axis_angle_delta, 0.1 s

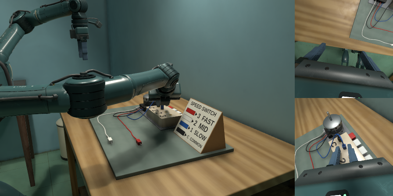R 666 -33 84, 26 71 -65, 94 -34 0, 24. L 420 254 256, 0 0 -100, 0 -100 0, 110. Base. Camera 284 -840 354, 35 90 -27, 93 -38 -3

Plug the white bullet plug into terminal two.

right position: -1.4 -1.2 1.5; rotation: -0.97 0.19 0.13 3.7
left position: 0.0 0.0 0.0
base: 0.0 0.0 0.0
